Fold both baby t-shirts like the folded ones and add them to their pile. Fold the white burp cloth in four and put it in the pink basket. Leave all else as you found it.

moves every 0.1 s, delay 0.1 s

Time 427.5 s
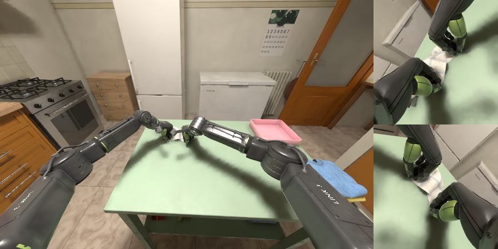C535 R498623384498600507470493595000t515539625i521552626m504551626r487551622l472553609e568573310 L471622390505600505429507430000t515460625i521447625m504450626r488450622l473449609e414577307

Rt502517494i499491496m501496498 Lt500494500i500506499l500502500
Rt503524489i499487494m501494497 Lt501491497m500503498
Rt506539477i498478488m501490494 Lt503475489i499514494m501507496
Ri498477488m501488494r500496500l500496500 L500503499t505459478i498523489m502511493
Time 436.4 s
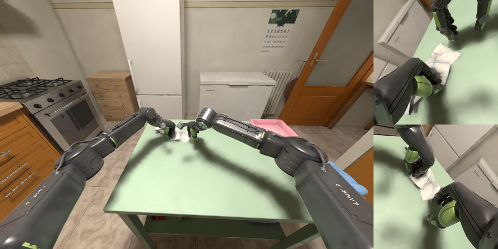C535 R506613378500600502470498595035t515522625i521571626m504571625r487572622l472574610e577568309 L474622393501600501429502430000t515463625i521448626m504447626r487448622l472444609e422575310

Lt500496499m500506499r500505500l500505500
L500502498t502481493i499510496m500505497l501505500
Lt504465484i498518493m501509495
Lt506454474i497523488m501511493
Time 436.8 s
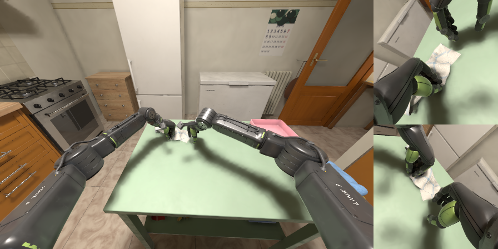C535 R506613378500600502470498595035t515522625i521571626m504571625r487572622l472574610e577568309 L474622393501600501429502430000t515463626i522449626m504449626r487453622l472450609e422575310

Li497524488l500501500
hold
Li498525487
Lm501512494
hold
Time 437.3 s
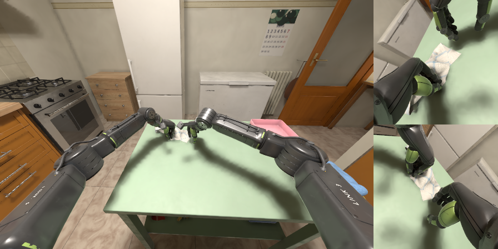C535 R506613378500600502470498595035t515522625i521571626m504571625r487572622l472574610e577568309 L474622393501600501429502430000t515461625i522448626m504450625r487453622l472451609e422575310

hold
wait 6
L501500498
L501497498
L501492498
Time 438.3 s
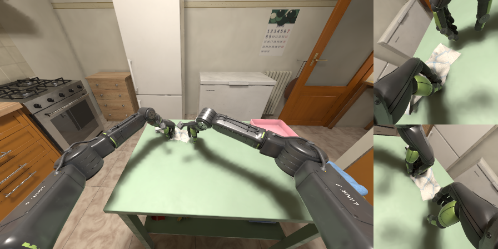C535 R506613378500600502470498595035t515522625i521571626m504571625r487572622l472574610e577568309 L474622393501600501429502430000t515461625i521449626m507450626r487453622l472451609e422575310

L500488499
L500486499
L500487498
L500489499
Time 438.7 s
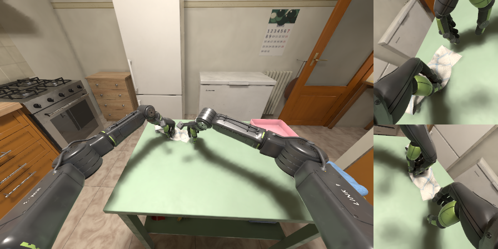C536 R506613378500600501470499595035t515522625i521571626m504571625r487572622l472574610e577568308 L474618393501600501428502430000t515461625i521449626m507450626r487453622l472451609e421574310

L500492499
hold
hold
hold
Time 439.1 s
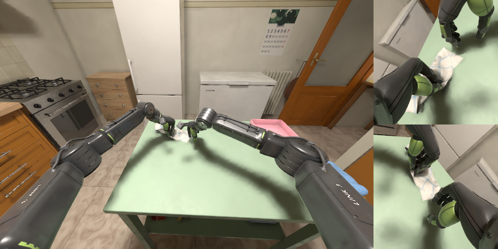C536 R506613378500600501470498595035t515522625i521571626m504571625r487572622l472574610e577568308 L474615393501600501428502430000t515461625i521449626m507450626r487453622l472451609e421572310

L500495499502500499500
L501491500503500497500
L501487501504500496500
L502484502505500495500
L502482503505500494500
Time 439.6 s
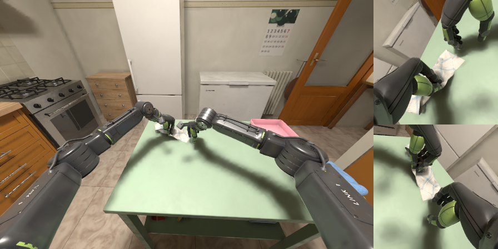C536 R506613378500600501470499595035t515522625i521571626m504571625r487572622l472574610e577568308 L474612393505600505429507430000t515461625i521449626m507450625r487453622l472451609e419573309

L502483504505501494500
L503484505506501494500
L504485506506501494500
L505485507505501495500
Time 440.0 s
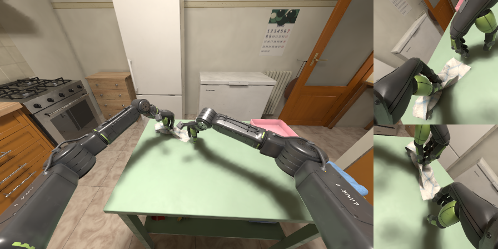C536 R506613378500600501470499595035t515522625i521571626m504571625r487572622l472574610e577568308 L476605396513598513429518432000t515461625i521449626m507450625r487453622l472451609e417573309

L505486508505501495500
L506487509505502495500
L505489510505502495500
L506491508504501496500i497525487
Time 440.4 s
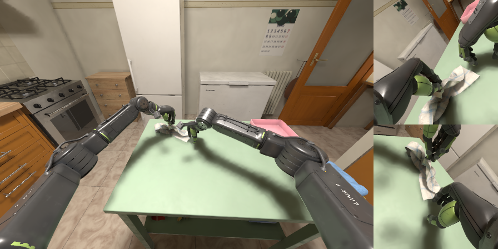C536 R506613378500600501470499595035t515522625i521571626m504571625r487572622l472574610e577568308 L478600400521596519430529435000t515461625i521449626m507450625r487453622l472451609e419573309

L504494506503501497500
hold
L501497500
hold
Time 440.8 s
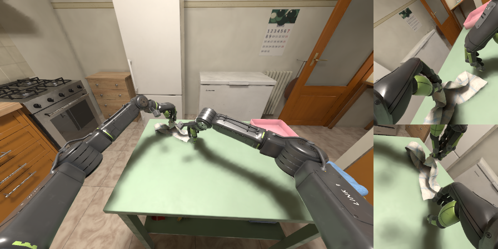C536 R506613378500600501470499595035t515522625i521571626m504571625r487572622l472574610e577568308 L479597403526594523430535438000t515461625i522449626m507450626r487453622l472451609e421573310

hold
R498499501500501500500t500502500i500498500m500498500r500498500l500498500
R495499505500503500500t500506499i500496499m500499500
R491499508500505500500t500502500i500498500
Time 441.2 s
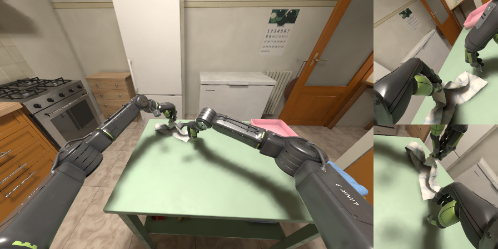C536 R506613378500600501471499596034t515522625i521571626m504571625r487572622l472573610e576568308 L480597403526594523430535438000t515461625i522449626m507450626r487453622l472451609e422573310

R489499510500506501500m500499500
R488500511501507500500i500501500
R489501511501507500500
R490506509500505500500
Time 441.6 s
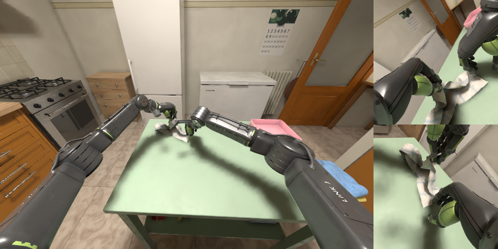C536 R502613383499600501479498598030t515524625i521569626m504570625r487570622l472572610e569568310 L480597403526594523430535438000t515461625i522449626m507450626r487453622l472451609e422573310

R493510507
R495510504
R497507502e494500500
R500504500
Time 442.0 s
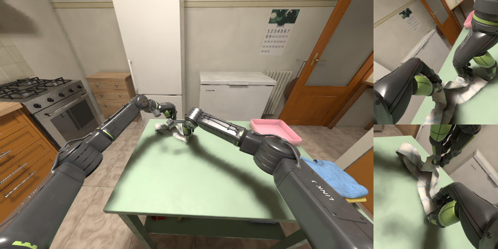C536 R498617386500600501483499599030t515524625i521569625m504569625r487570622l472572610e562569311 L480597403526594523430535438000t515461625i522449626m507450626r487453622l472451609e422573310

hold
hold
R500501499
R500504499
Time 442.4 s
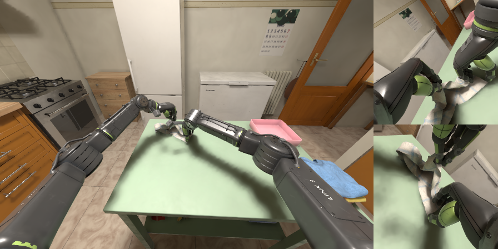C536 R498618387500600501483499599030t515524625i521569625m504569625r487570622l472572610e562568311 L480597403526594523430535438000t515461625i522449626m507450626r487453622l472451609e422573310

R500506500
R500505501
R499503502501500500500
R499500504
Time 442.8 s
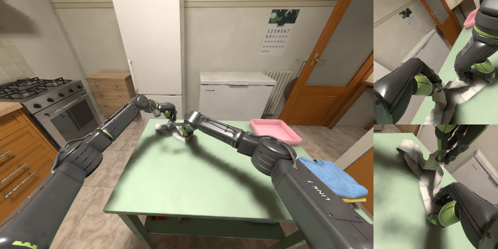C536 R498621387500600502483498599030t515524625i521569625m504569625r487570622l472572610e561570311 L479597403526594523430535438000t515461625i522449626m507450626r487453622l472451609e422573310

hold
hold
R501499499
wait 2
R500501499
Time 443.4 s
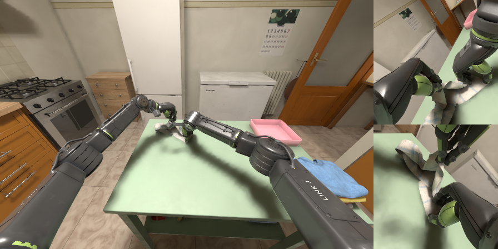C536 R497621389500600502483498599030t515524625i521569625m504569625r487570622l472572610e559570311 L480597403526594523430535438000t515461625i522449626m507450626r487453622l472451609e422573310

R500504499499500500500
R500504499
R500502499
R501501499
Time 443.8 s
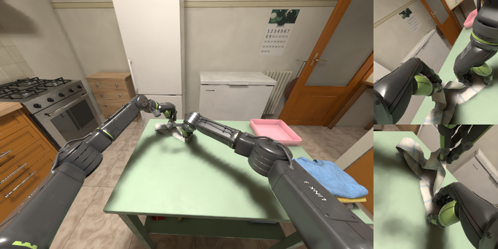C536 R497622389500600501483499599030t515524625i521569625m504569625r487570622l472572610e559571311 L480597403526594523430535438000t515461625i522449626m507450626r487453622l472451609e422573310

R501502499
R501503499
hold
hold
hold
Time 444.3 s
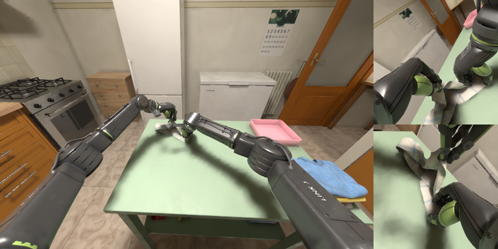C535 R497623389500600501483499599030t515524625i521569625m504569625r487570622l472572610e558571311 L480597404526594523430535438000t515461625i522449626m507450626r487453622l472451609e422573311

R501502499
hold
Rt500500499
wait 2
Rt501501500
Rt501505500i500497500m500499500r500494500l500494500
Rt502519496i500490498m501495499
R501502499t504532489i499483495m501491497
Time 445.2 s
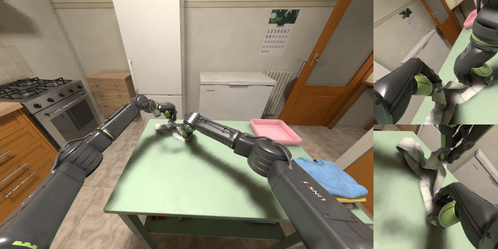C535 R497623389500600501483499599030t515524624i521568625m504569625r487569622l472571610e558571311 L480597404526594523430535438000t515461625i522449626m507450626r487453622l472451609e422573310

Rt504536484i499480493m501488496r500496500l501497499
Rt503525487i499485494m500490497r500495500l500496500
R501500498t502516492i500487495m500493498r500495500l500495500
Ri500485494m500495499r500495500l500495500
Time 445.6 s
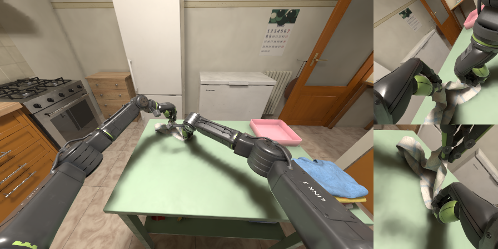C536 R497623389500600501483499599000t516551616i520557623m505558622r487562622l472564609e558571311 L480597403526594523430535438000t515461625i522449626m507450626r487453622l472451609e422573310

R501501499t503515492i500484494m500495499r500496500l500496500
R501502499t503516491i499483493m500495499r500496500l500496500
Ri499482493m500495499r500497500
Rt503517490i498482493m500495499r500497500l500497500
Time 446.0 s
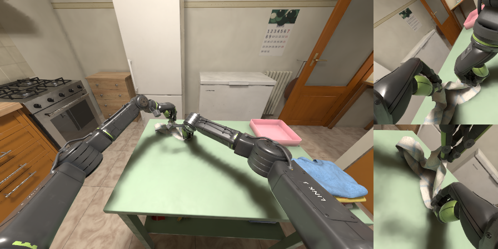C535 R497623389500600502483498599000t516552617i521556623m504554622r487557622l472559609e558571311 L479597404526594523430535438000t515461625i522449626m507450626r487453622l472451609e422573310

Rt503518490i497482493m500495499
Ri496483493m500494498r500497500l501497500
R502503499t505519490i501481492
R500499499500500500500t501489508i502499502m500500503r500494500l500494500
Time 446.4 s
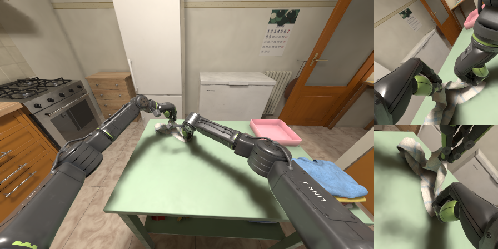C535 R497623389499600502483498599000t514552617i519556624m504552622r487554622l472556609e559571311 L480597404526594523430535438000t515461625i522449626m507450626r487453622l472451609e422573311

Rt500489508i499499502m500500503r500494500l500494500
Rt501491506i500497501m501498502
Rt501496503i500492499m501495500
Rt501497502i500491498m500495500
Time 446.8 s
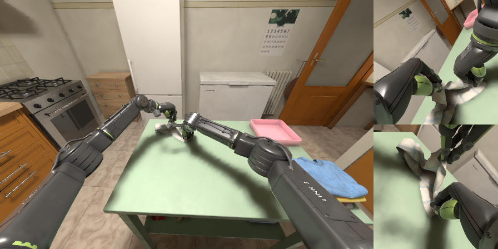C535 R497623389499600502483498599000t514550622i521556627m504552626r487547622l472549610e558571311 L480597404526594523430535438000t515461625i522449626m507450626r487453622l472451609e422573310

Rt501499501i499492498m500498499
R501500498t502514494i498484494m500494497
R502497498t505529484i496477490m501490494
R502493498t506535478i496473487m502488493
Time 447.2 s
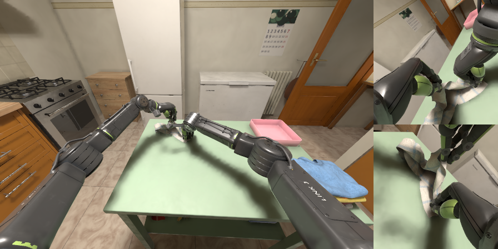C536 R497623389500600502483498599000t514549623i523554627m504549626r487547622l472549610e559571311 L480597404526594523430535438000t515461625i522449626m507450626r487453622l472451609e422573310

R502488498
R502486498t507530481m503490494
R502486498t507528482i496477488
R502489498t502488504i499500500m502503501r500504500l500502500
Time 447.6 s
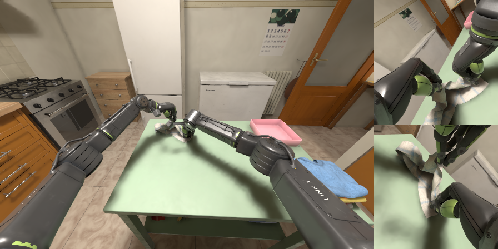C536 R497619388500600502483498599000t513556620i522550625m502547624r487547622l472549610e560569311 L480597403526594523430535438000t515461625i522449626m507450626r487453622l472451609e422573310

R502492498t502487504l500504500
R502495498
R501497499t501496500i499495498m500500499
Rt500497500
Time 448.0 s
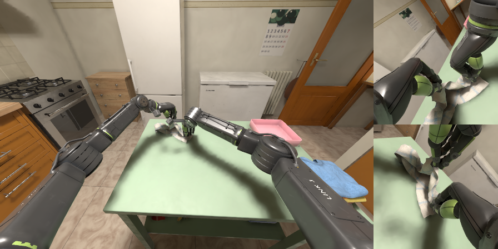C536 R498616388500600502483498599000t514553621i522552626m504548625r487550622l473552609e561568311 L479597403526594523430535438000t515461625i522449626m507450626r487453622l472451609e422573310

Rt500495500i500496499m500501500
Rt499492501i501499500m500502501
hold
R501498498t498492502i501501501m499504502r500502500l500501500
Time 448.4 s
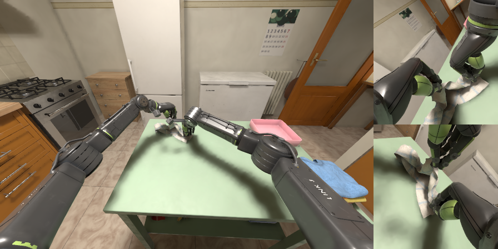C536 R498616388500600502483498599000t514552619i523550626m504547624r487550622l472553610e561568311 L480597403526594523430535438000t515461625i522449626m507450626r487453622l472451609e422573310

R501498497t497483503i501509502m498511503r500509501l499507501 L502497499
R501497497t497471503i501521504m498523504r500517501l499515501 L503496500
R501497496t497466502i502525503m498527503r500520500l500518500 L503494501
R501497495t499477501i501516501m500517500r501513499l501516499 L504494501
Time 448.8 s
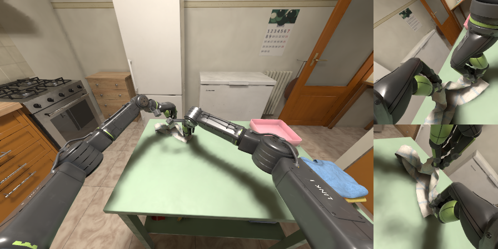C536 R498615388500600502483498599001t513540621i524556627m502556626r487559623l471559610e561568311 L480597404526594523430535438000t515461625i522449626m507450626r487453622l472451609e422572310

R501498495t501490501i500512500m502509499r500509499l501510499 L504493501501500500500
R501498496i499508499m502503499l501506499 L504494501
Rt502500501i498508498 L504494502
Rt501501501i498507498r500501500 L504494502500500499500
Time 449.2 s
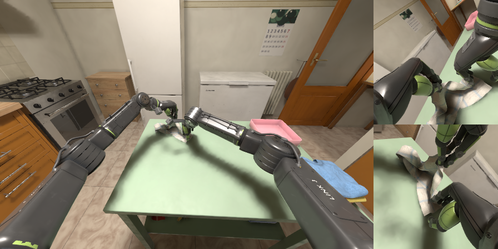C536 R498615386500600502483498599041t512518622i524572629m503575626r487574622l472575609e562568311 L481595405526594524430535438000t515461625i522449626m507450626r487453622l472451609e424571311

R500499499t501501501 L504493502
R500500499i499500498 L504493501501500499500
R499501500 L504493501
R499501500t501500500 L504494501
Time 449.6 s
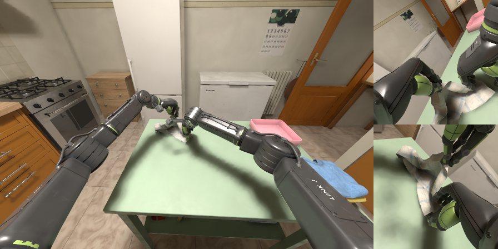C536 R498615386499600502483498599043t514518624i522577627m504575626r487575622l473577609e562568311 L483592406527593524430536438000t515461625i522449626m507450626r487453622l472451609e426569312

R499502501t501501501i499499499m500500499 L504493501
R499502502 L503494501501500500500
R499502501 L503495501
R499501500 L502496500
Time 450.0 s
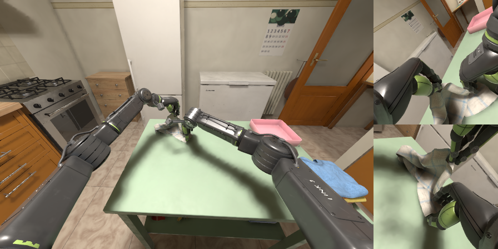C536 R497616387500600502483498599041t514519624i521575626m504575625r487575622l473577609e561568311 L484590407528593525430537438000t515461625i522449626m507450626r487453622l472451609e428568313

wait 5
L500499498
hold
hold
hold
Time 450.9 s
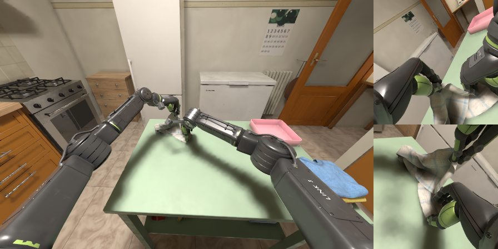C536 R497617388500600502483498599040t514519625i521575626m504575625r487575622l473577609e560569311 L484590408528593525430537439000t515461625i522449626m507450626r487453622l472451609e429567313

R501502498497500500500
R500505496493500499500
R499505496490500498500
R498504498490500498500
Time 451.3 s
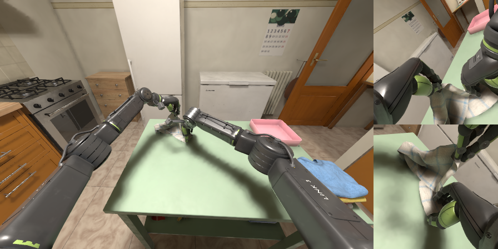C536 R497619387501600495483505598040t514519625i521575626m504575625r487575622l473577609e558569311 L484590408528593525430537439000t515461625i522449626m507450626r487453622l472451609e429567313

R498502502493500499500
R499500506
R499499508
R499499507501500500500
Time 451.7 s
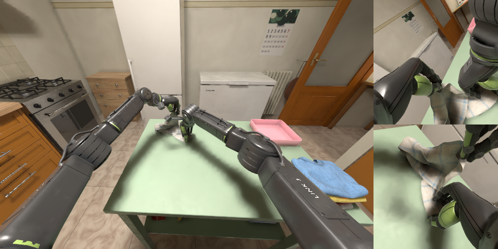C536 R496620388502599486483514598040t514519625i521575626m504575625r487575622l473577609e550567312 L484590408528593525430537439000t515461625i522449626m507450626r487453622l472451609e429567313

R500500504504500500500
R501501501507500501500
R502502499510500502500
R501502498510500502500e518506500
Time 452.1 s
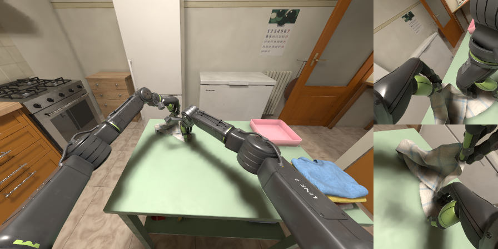C536 R496620390501600493483507598040t514519625i521575626m504575625r487575622l473577609e550568311 L484590408528593525430537439000t515461625i522449626m507450626r487453622l472451609e429567313

R501502497506500501500
hold
hold
hold
hold
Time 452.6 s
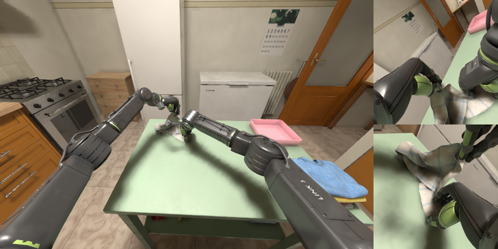C536 R496621390500600501483499599040t514519625i521575626m504575625r487575622l473577609e555570311 L484590408528593525430537439000t515461625i522449626m507450626r487453622l472451609e429567313

hold
R500500499
R500502499
R501503499
R501502499
R501502499
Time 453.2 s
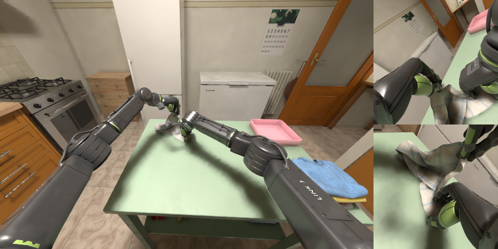C536 R495622390500600500483500599040t514519625i521575626m504575625r487575622l473577609e555570311 L484590408528593525430537439000t515461625i522449626m507450626r487453622l472451609e429567313

R501503499
R501504499t501500500
hold
L500499499
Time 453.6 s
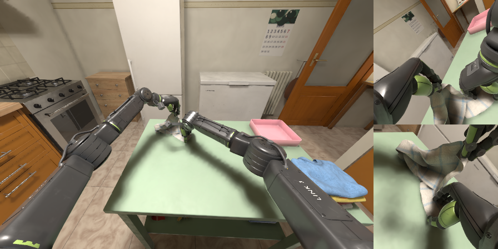C535 R495623391500600500483500599041t514519624i521575626m504575625r487575622l473577609e555570312 L484590408528593525430537439000t515461625i522449626m507450626r487453622l472451609e429568313

Rt501500500
R501503498501500500500
hold
hold
